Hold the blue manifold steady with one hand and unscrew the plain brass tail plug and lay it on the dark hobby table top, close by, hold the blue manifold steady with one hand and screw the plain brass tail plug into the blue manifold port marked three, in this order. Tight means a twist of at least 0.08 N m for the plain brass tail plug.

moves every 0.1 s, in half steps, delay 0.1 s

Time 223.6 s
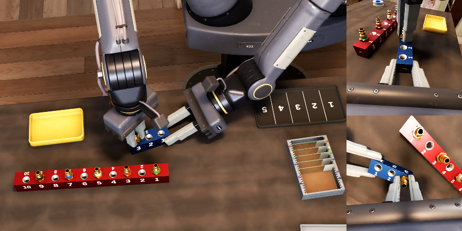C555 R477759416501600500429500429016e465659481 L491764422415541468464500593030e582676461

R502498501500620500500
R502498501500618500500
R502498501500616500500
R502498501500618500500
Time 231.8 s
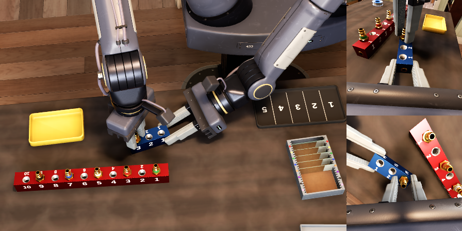C555 R477759416500600500461501408025e463660481 L491764422415541468465500594030e582676461

R499498502498380499500e474520503
R501498503498382499500
R503498504500382500500
R504498502500390500475
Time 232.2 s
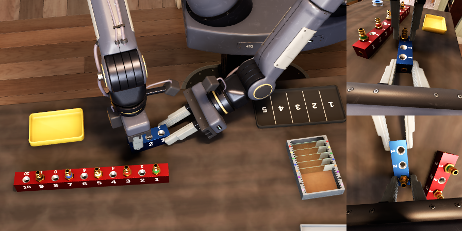C555 R477759416500600500544500410025e459663482 L491764422415541468465500594030e582676461

R502498501500430500500
R501498503500472500500
hold
hold
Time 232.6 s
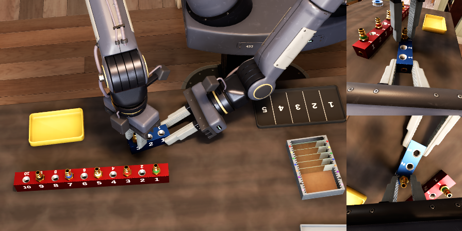C555 R477759416500600501577500436017e457665482 L491764422415541468465500594030e582676461

R502498501500500500500
hold
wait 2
R501498503500546500500
R501498503500592500500e512490497
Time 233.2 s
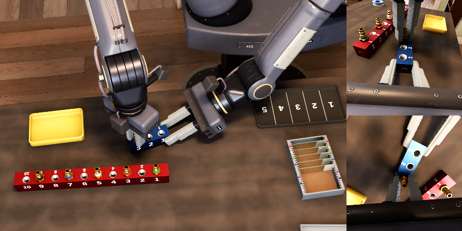C555 R477759416500600501577500436016e457665482 L491764422415541468465500594030e582676461

R502498501499616502500
R502498501499620502500
R502498501500618500500
R502498501500618500500
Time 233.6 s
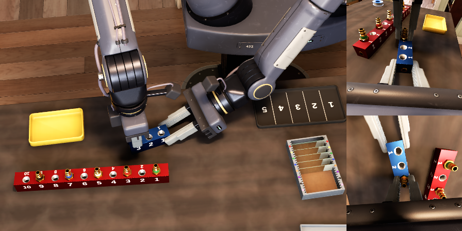C555 R477759416500600500515500401016e460662482 L491764422415541468465500594030e582676461

R502498501499618502500e516490494
R502498501499618502500
R501498503500618500500
R501498503500620500500
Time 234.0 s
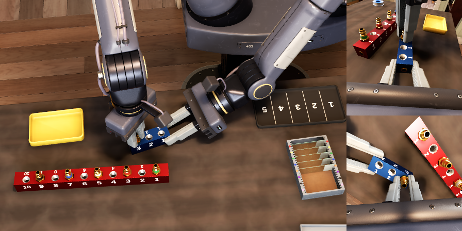C555 R477759416500600500437500422016e464659481 L491764422415541468464500593030e582676461

R502498501500620500500
R502498501500618500500
R502498501500618500500
R502498501500618500500
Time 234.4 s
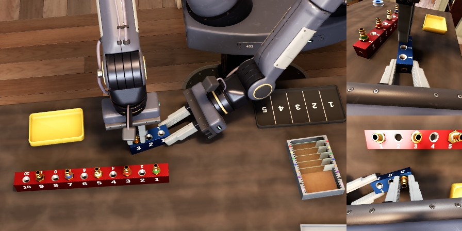C555 R477759416501600500400501496016e469656480 L491764422415541468464500593030e582676461

R502498501500618500500e517496493
R502498501500620500500
R499498502500618500500
R499498502500620500500
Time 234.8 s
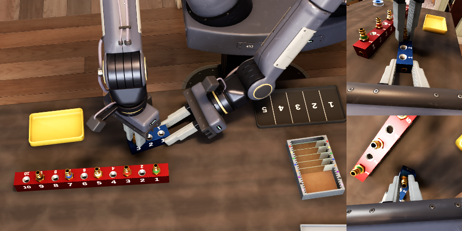C555 R477759416500600499430501571016e473654479 L491764422415541468464500593030e582676461

R499498502502618501500
R502498501502612501510
R502498501499570502509
R502498501499530502500
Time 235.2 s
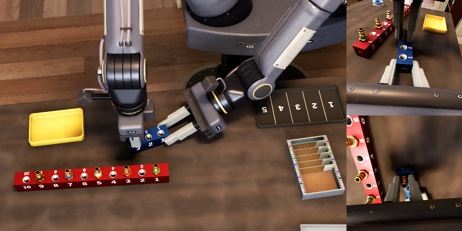C555 R477759416500600500504500600016e478653478 L491764422415541468465500594030e582676461

hold
R501500503500492500500
R501498503500452500500e483506503
R501498503500410500500
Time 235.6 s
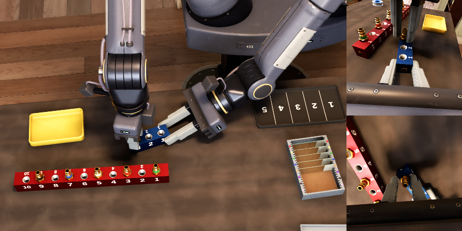C555 R477759415500600500516500599025e479652478 L491764422415541468465500594030e582676461

R501498503500386500500
R504498502500384500500
R502498501500380500500
R501498503500382500500
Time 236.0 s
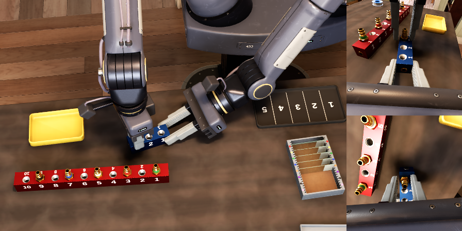C555 R477759415500600500447500585025e474654479 L491764422415541468465500594030e582676461

R501498503500382500500
R503498504500380500500e474514503
R502498501500380500500
R501498503500380500500
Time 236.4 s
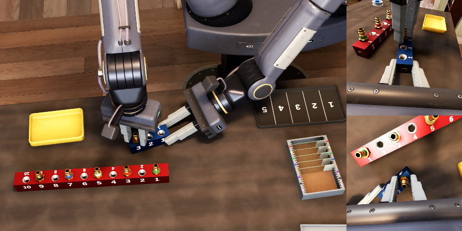C555 R477759415500600500402500518025e470656480 L491764422415541468465500594030e582676461

R502498501500382500500
R502498501500384500500
R502498501500384500500
R501498503500382500500e474518503
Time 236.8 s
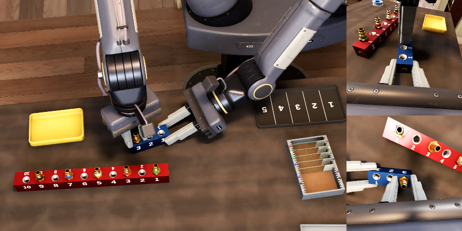C555 R477759415500600500421500439025e466658481 L491764422415541468465500594030e582676461

R503500504500380500500
R501500503500382500500
R503498504500380500500
R502498501500382500500
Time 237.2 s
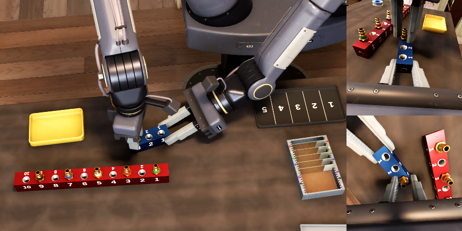C555 R477759416500600500493501400025e461661481 L491764422415541468465500594030e582676461

R503498504500382500500e474522503
R502498501498388499475
R499498502500428500500
R502498501500470500500
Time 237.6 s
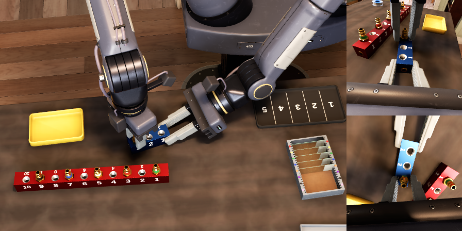C555 R477759416500600500568500427025e456665482 L491764422415541468465500594030e582676461

hold
hold
hold
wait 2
R503498504500548500500
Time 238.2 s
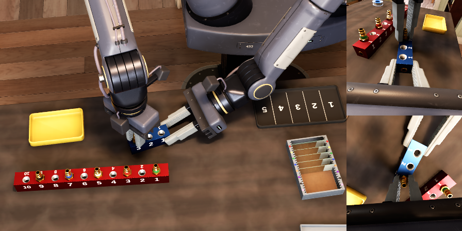C555 R477759415500600501577500436016e456666482 L491764422415541468465500594030e582676461

R503498504500594500500
R504498502500616500500
R502498501500618500500
R502498501500620500500
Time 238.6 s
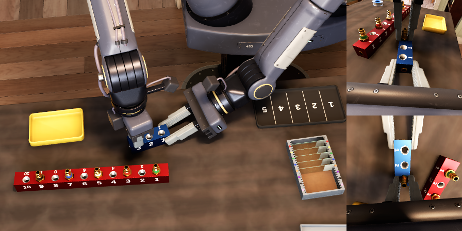C555 R477759416500600501535500406016e459663482 L491764422415541468465500594030e582676461

R502498501500618500500e517490497
R502498501499618502500
R502498501499618502500
R502498501500618500500
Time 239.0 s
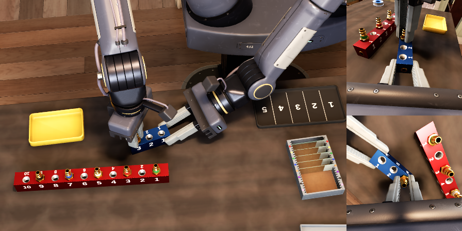C555 R477759416501600500454500411016e463660481 L491764422415541468464500593030e582676461

R502498501500616500500
R502498501500618500500
R502498501499620502500e517492493
R502498501499618502500
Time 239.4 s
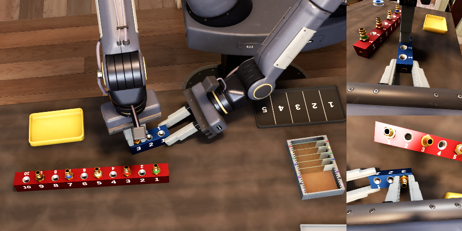C555 R477760416501600500403501475016e468657480 L491764422415541467464500593030e582676461

R500498500500618500500
R500498500500620500500
R500498500499618502500
R500498500499616502500
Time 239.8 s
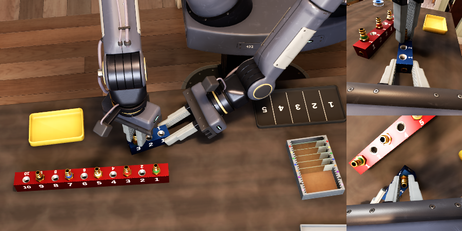C555 R477760416501600500417501556016e472655479 L491764422415541468464500593030e582676461

R499498502499618502500
R499498502500604500500
R499498502500592500500e512498494
R500498500500574500500
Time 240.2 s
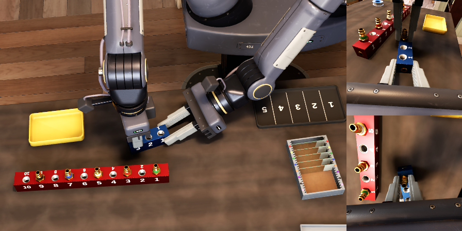C555 R477760416500600500481500598016e477653478 L491764422415541468465500594030e582676461

R500498500499554502500
R502498501499534502500
hold
hold
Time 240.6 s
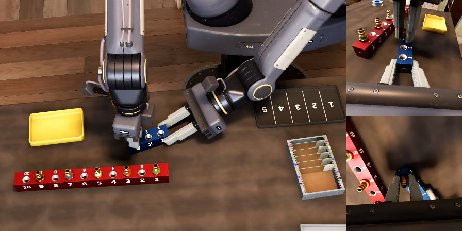C555 R477760416500600500521500598017e478653478 L491764422415541468465500594030e582676461

hold
R502498501500502500515
hold
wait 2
R502498501500500500500
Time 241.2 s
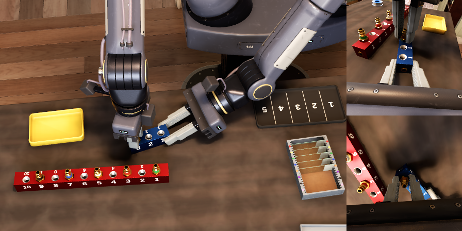C555 R477760416500600500522500598020e478653478 L491764422415541468465500594030e582676461

hold
R501488503 L502498501500500500526
R503472504
R499448502
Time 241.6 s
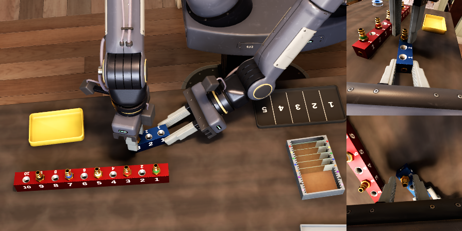C555 R477758415500600500522500598032e479653478 L491764422415541468465500594030e582676461

R494428499
R485410495
R477404491
R472406489 L507492503
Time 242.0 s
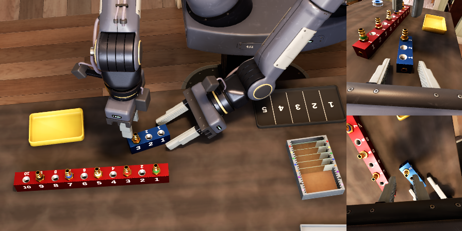C555 R475746415500600500522500598032e479649484 L491764422415541468465500594055e582676461

R475424492 L514478507
R485448495 L524456509
R494474499 L532436513
L533428514
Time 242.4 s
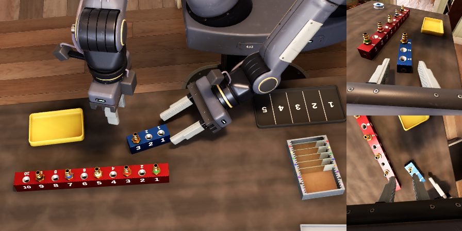C555 R470730413500600500522500598032e480647487 L494758423415541468465500594056e585672462

L530434512
L520452509
L508478506
L503492504
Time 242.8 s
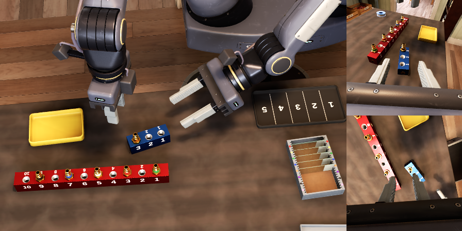C555 R470730413500600500522500598032e480647487 L499747425415541468465500594056e593663467

hold
hold
hold
hold
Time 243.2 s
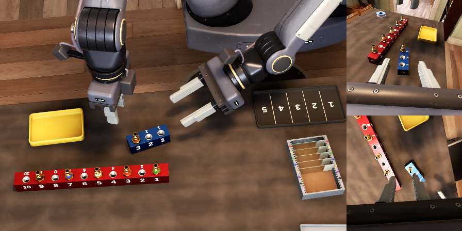C555 R470730413500600500522500598032e480647487 L499747425415541468465500594056e594662468

hold
hold
hold
hold
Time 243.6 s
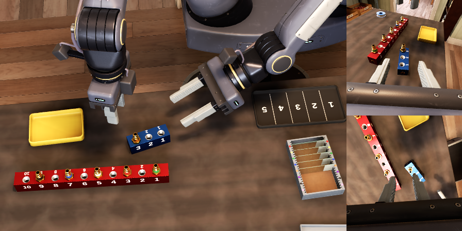C555 R470730413500600500522500598032e480647487 L499747425415541468465500594056e594662467

done
